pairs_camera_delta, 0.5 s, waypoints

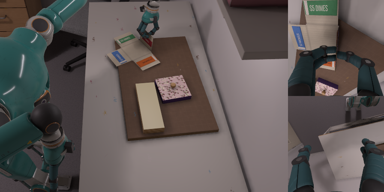R -235 207 932, -4 66 75, 10 -74 66, 126, tips 0 -75 146, 12 74 147, -12 74 147. L 14 -297 1632, -17 72 67, 82 -27 50, 0, tips 0 9 128, 12 -5 131, -12 -5 131. Base. Camera 1106, 4 -66 -75

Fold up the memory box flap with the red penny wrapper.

R: position x=+0 y=+0 z=+0 rotation rx=+0.0 ry=+0.1 rz=+0.0 | L: position x=+14 y=+23 z=-19 rotation rx=-0.9 ry=+21.8 rz=+24.5 thumb thumb_x=+0 thumb_y=-8 thumb_z=-7 index index_x=+0 index_y=+4 index_z=-1 middle middle_x=+0 middle_y=+4 middle_z=-2 | base forward=+0 left=+0 turn_left=+0.0
